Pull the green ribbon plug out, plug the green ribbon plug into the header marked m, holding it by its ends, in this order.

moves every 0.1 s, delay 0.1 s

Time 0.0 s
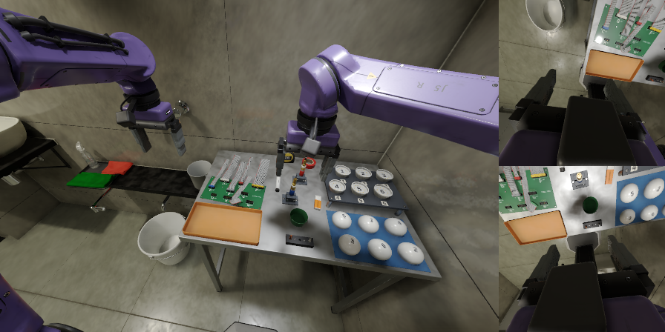C542 R530577326500600500599500484094e591528268 L440575348500600500599500484094e440507265

hold
Le488500500
Le470501501
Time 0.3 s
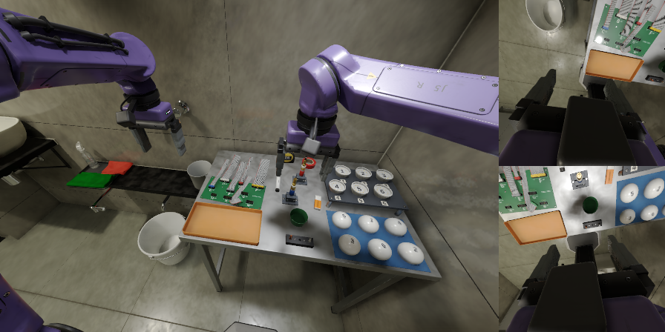C542 R530577326500600500599500484094e591528268 L440575348500600500599500484094e440507265

Le453504503
Le443509505
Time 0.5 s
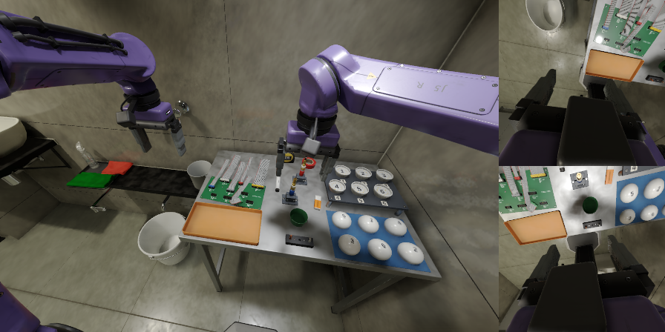C542 R530577326500600500599500484094e591528268 L440575348500600500599500484094e434508265

Le440514508
Le440519510
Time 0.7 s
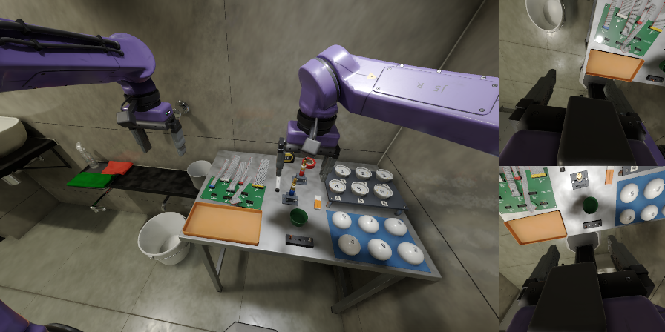C542 R530577326500600500599500484094e591528268 L441575348500600500599500484094e425509266

Le443524513
Le446528516
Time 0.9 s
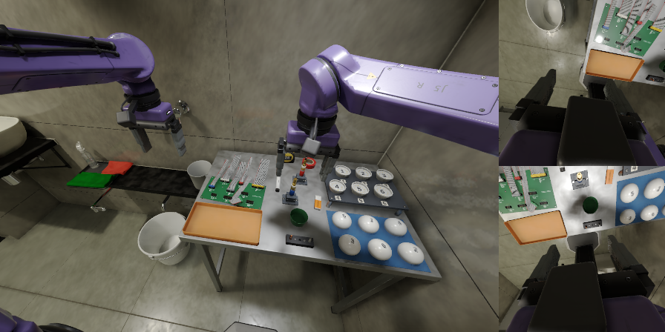C542 R530577326500600500599500484094e591528268 L441575348500600500599500484094e416512268

L500500500e450532518
Le454535519
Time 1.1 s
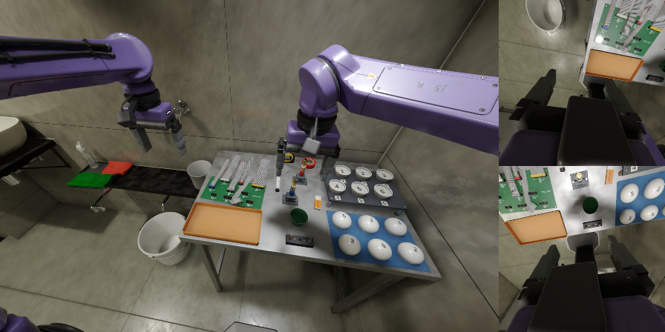C542 R530577326500600500599500484094e591528268 L441575348500600500599500484094e408517271

Le459538521
Le464539521
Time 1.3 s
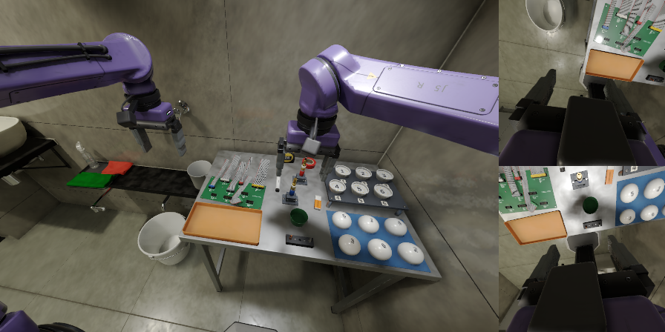C542 R530577326500600500599500484094e591528268 L441575348500600500599500484094e402522274

L501500500500498500460e471538521
L505503501500493500460e481529517
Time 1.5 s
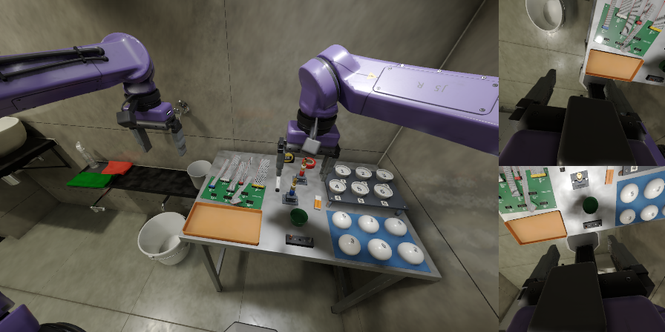C542 R530577326500600500599500484094e591528268 L441575348500600500599500484094e397528277

L512508501501486499460e493516513
L522514501501477499481e504503509
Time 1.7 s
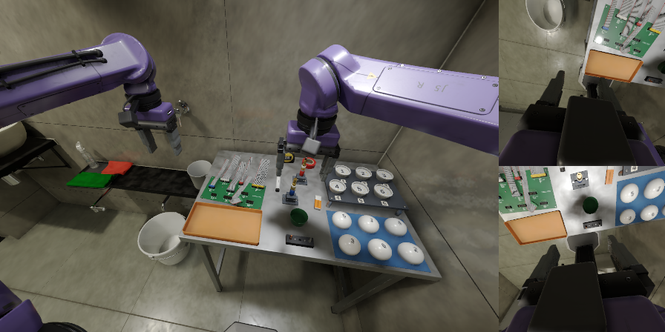C542 R530577326500600500599500484094e591528268 L442576348500600500599500489054e395532279

L530518502501469498500
L537522502502462498500
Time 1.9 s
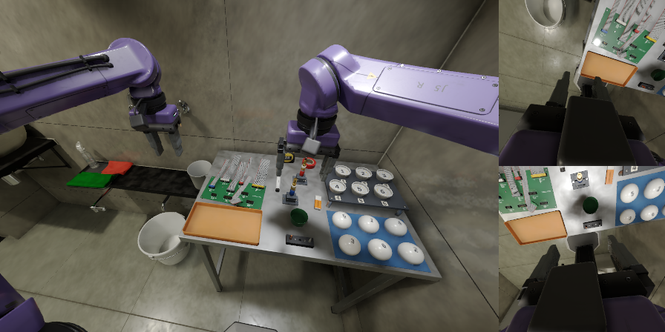C542 R530577326500600500599500484094e591528268 L446578348501600501600499503045e396531280

L541525503502457498500
L543527503502455498500e528484507
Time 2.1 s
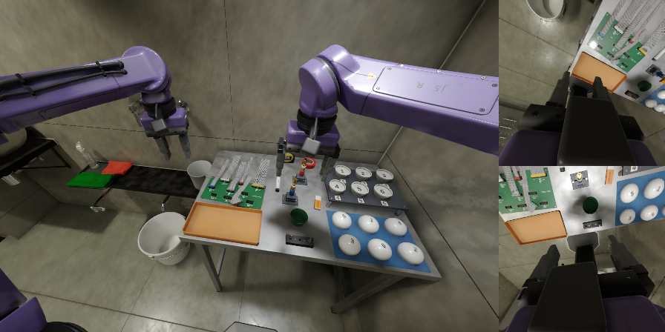C542 R530577326500600500599500484094e591528268 L452582349501600502597499525045e399529281

L544528503503453498500e532484508
L544528502503453499500e537482507
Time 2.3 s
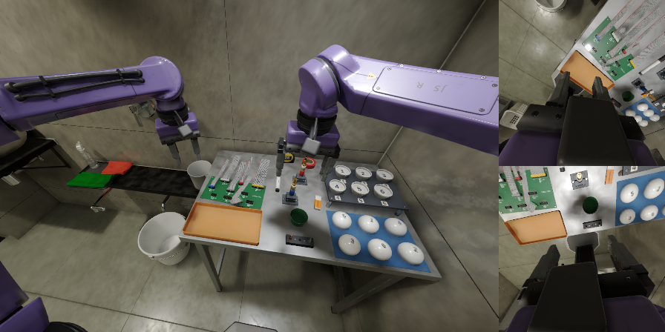C542 R530577326500600500599500484094e591528268 L458586349501600503588498547045e404526283

L544528502503453499500e544480505
L543528503503453499500e550480505
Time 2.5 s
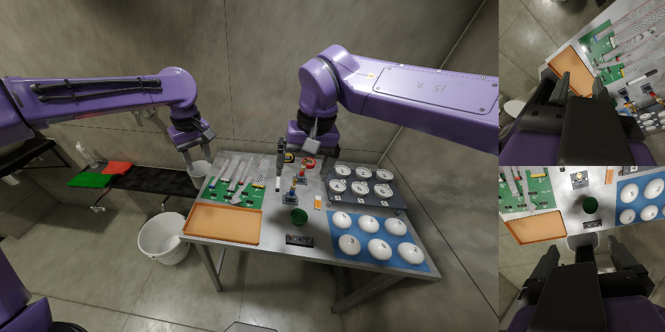C542 R530577326500600500599500484094e591528268 L465590349500600505574497567045e410523284

L543528503504453499500e553483505
L543529503504453500500e556487506
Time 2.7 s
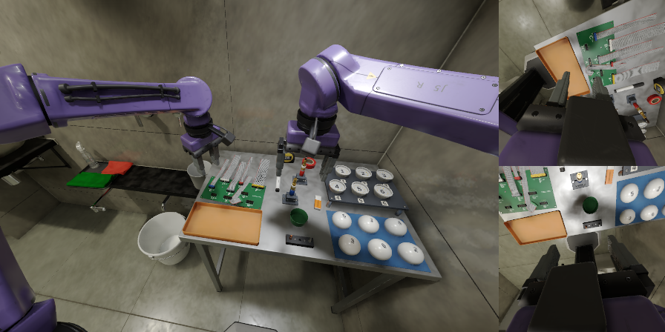C542 R530577326500600500599500484094e591528268 L471594350499600506555495583045e418520285

L542530503504452500500e558491506
L540532503503452501500e560495506
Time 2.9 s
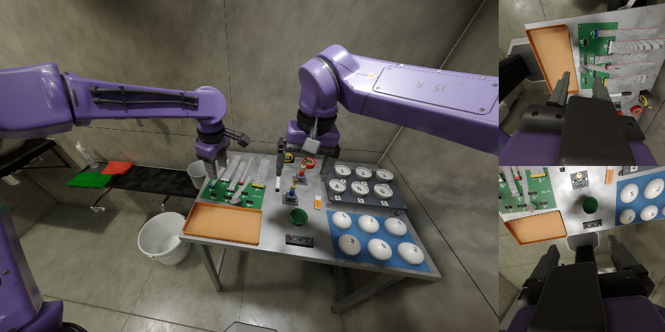C542 R530577326500600500599500484094e591528268 L478599350497600507533494594045e427519286

L537534502503452501500e563499505
L533539501503453501500e570502501
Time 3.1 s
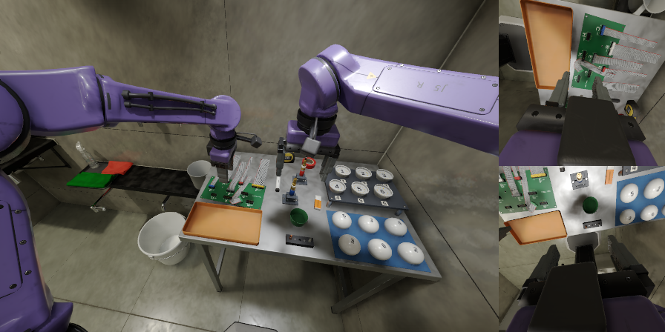C542 R530577326500600500599500484094e591528268 L484604350494600507509493599045e436518287

L528542501503454501500e575505496
L519546501503456502500e574510494
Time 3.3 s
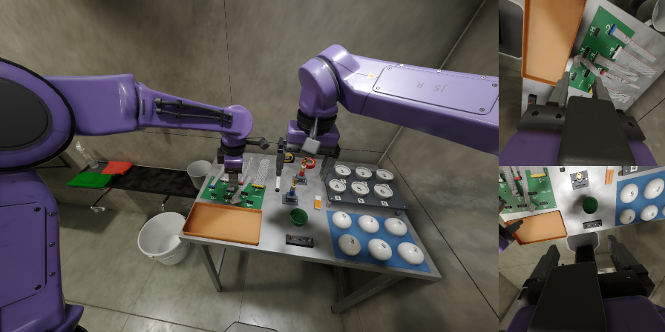C542 R530577326500600500599500484094e591528268 L488610350492599507484492598045e447519286

L511546501503460502500e562515497
L505543501502472501500e543517502
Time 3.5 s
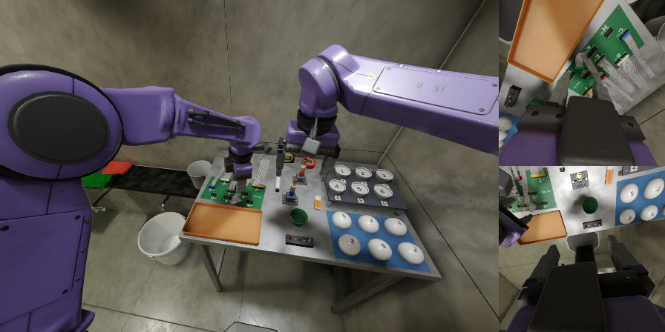C542 R530577326500600500599500484094e591528268 L491618350489599506463491592045e458521286

L502536501e525515505
L500528500e513511506
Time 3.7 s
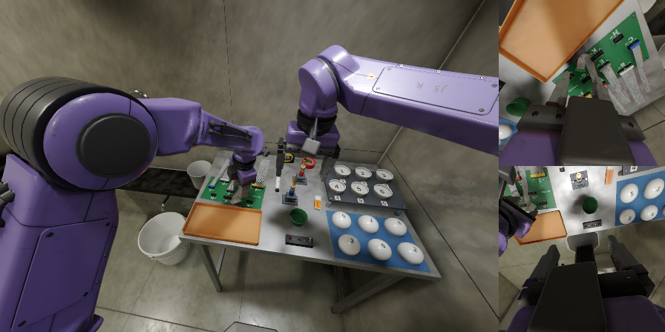C542 R530577326500600500599500484094e591528268 L491624351488599505452490587045e463524286

L500520500e507508505
Le503505503
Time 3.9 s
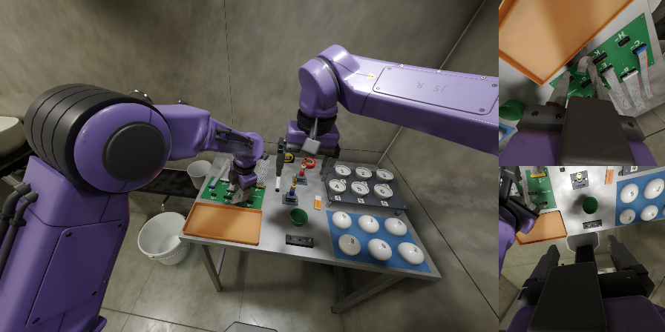C542 R530577326500600500599500484094e591528268 L491627350488599505450490586045e464525287

L500506500
hold
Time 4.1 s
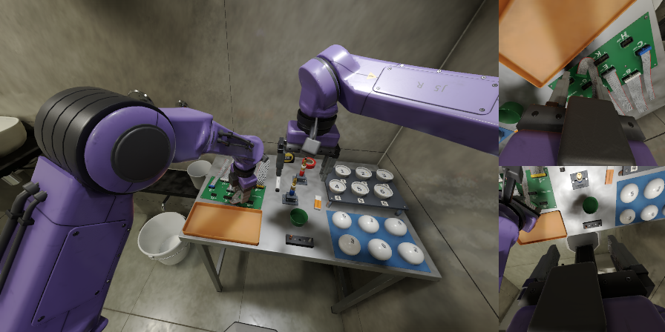C542 R530577326500600500599500484094e591528268 L491628351488599505451490586045e465525288

hold
hold
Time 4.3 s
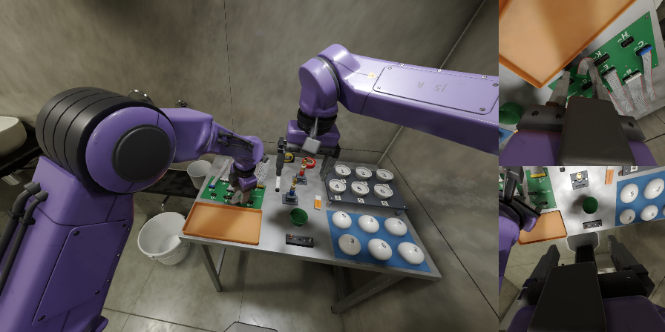C542 R530577326500600500599500484094e591528268 L491629351488599505451490586045e465526288

L500500500500500500490
L499504499500500499500
L498509499501500497500
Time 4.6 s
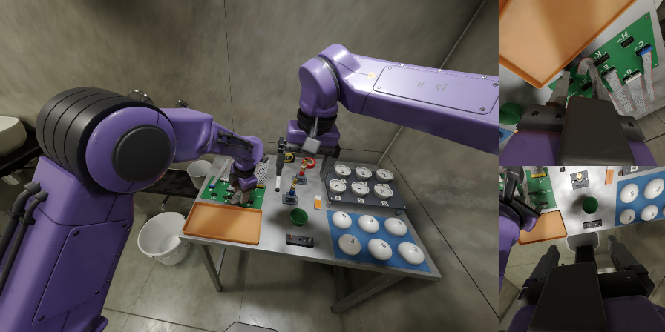C542 R530577326500600500599500484094e591528268 L491629351488599505451490586035e465526288

L497513500
L498514500
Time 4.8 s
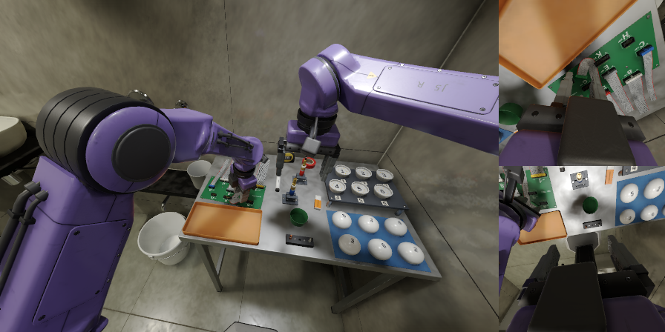C542 R530577326500600500599500484094e591528268 L491630350490599506450490586035e464526288

L498512501
L499510500
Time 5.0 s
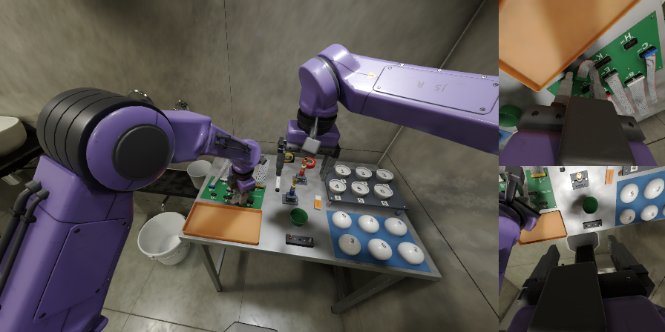C542 R530577326500600500599500484094e591528268 L491632351491599506450490586035e464526289

hold
L500504500
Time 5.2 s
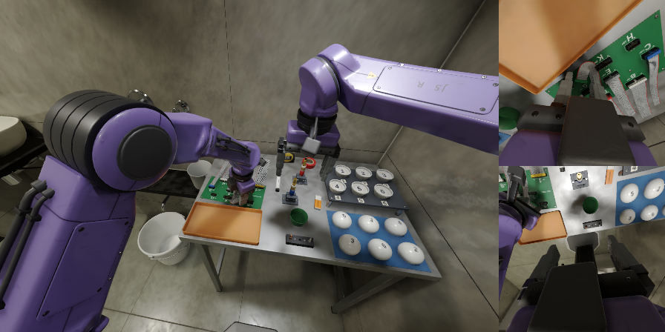C542 R530577326500600500599500484094e591528268 L490634351491599506450490586035e464527289

hold
hold
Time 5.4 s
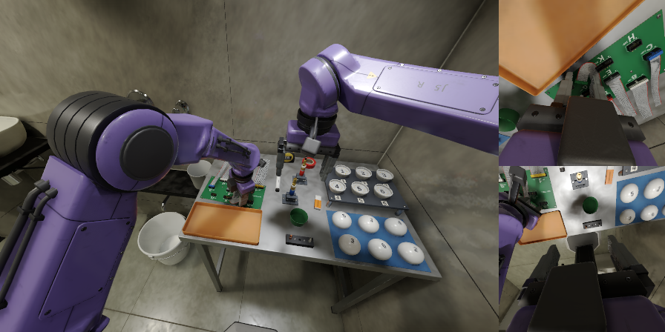C542 R530577326500600500599500484094e591528268 L490634351491599506450490586035e464527290

hold
L500500500500500500465
hold
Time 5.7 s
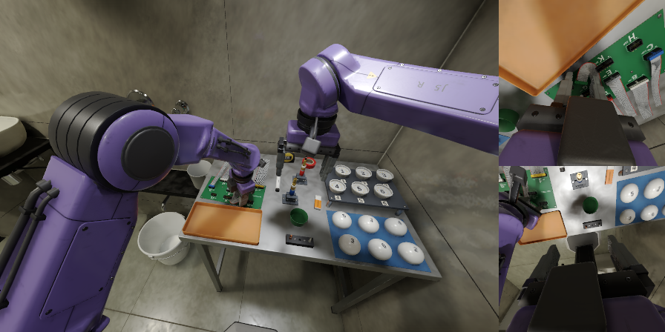C542 R530577326500600500599500484094e591528268 L490634351491599506450490586035e464527290

hold
hold
hold
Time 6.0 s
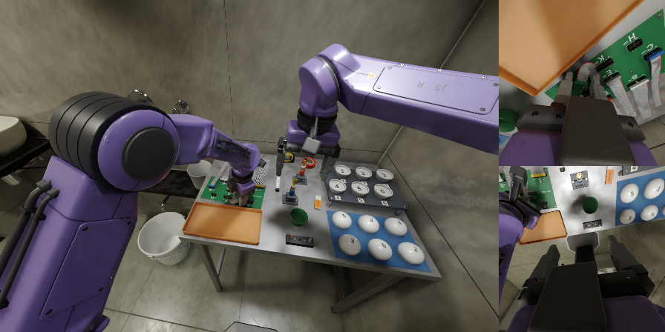C542 R530577326500600500599500484094e591528268 L490634351491599506450490586024e464527290

hold
L500499500
L500496500
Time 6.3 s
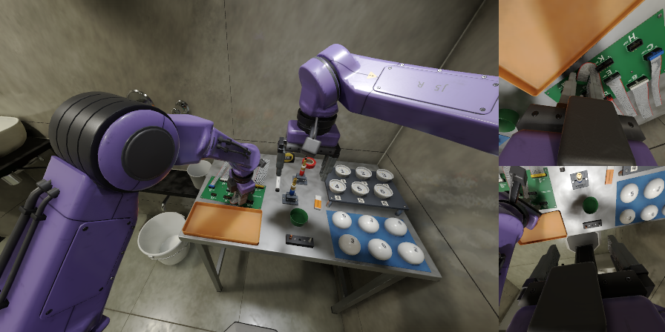C542 R530577326500600500599500484094e591528268 L490634351491599506450490586024e464527290

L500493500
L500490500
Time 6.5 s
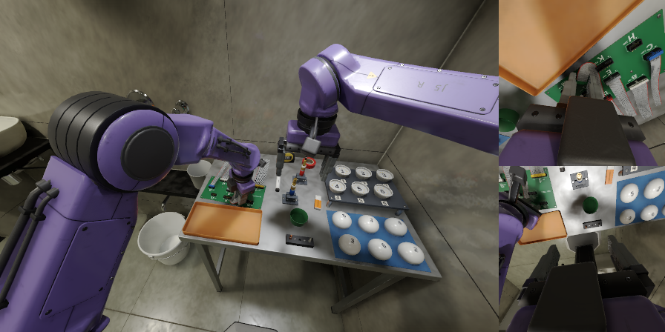C542 R530577326500600500599500484094e591528268 L490634351491599506450490586024e464527289

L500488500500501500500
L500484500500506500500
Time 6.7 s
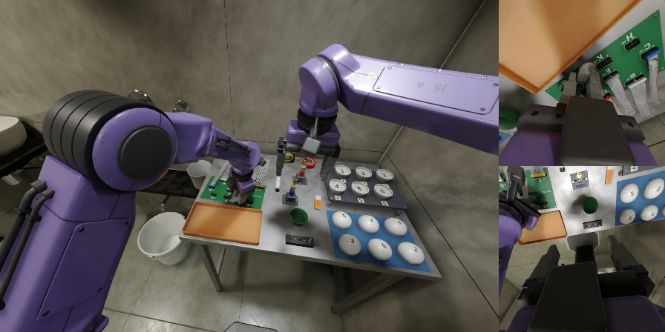C542 R530577326500600500599500484094e591528268 L490632351491599506450490586024e464526289

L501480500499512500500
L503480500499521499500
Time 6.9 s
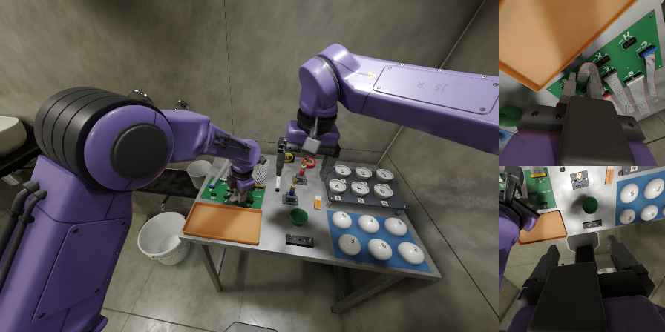C542 R530577326500600500599500484094e591528268 L490629351491599507454490588025e463525288

L505483500499528499500e479493502
L505489500499533499500
